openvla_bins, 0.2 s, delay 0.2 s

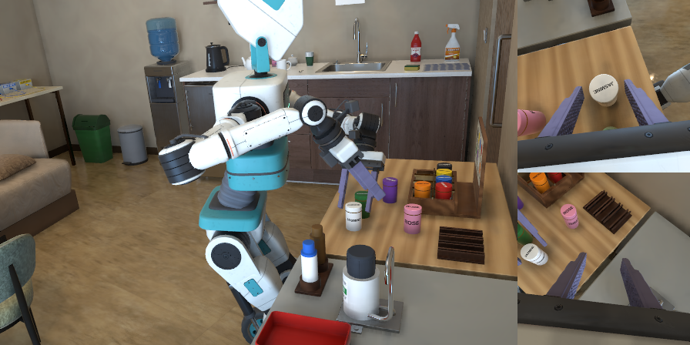R 274 39 1117, 63 68 39, 22 33 -92, 60. L 282 99 1359, -20 96 -19, -88 -9 46, 71. Base. Camera 1459, -8 -93 -35

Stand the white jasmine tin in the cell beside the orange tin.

128 128 128 128 128 128 120 128 128 128 128 128 128 72 128 128 128
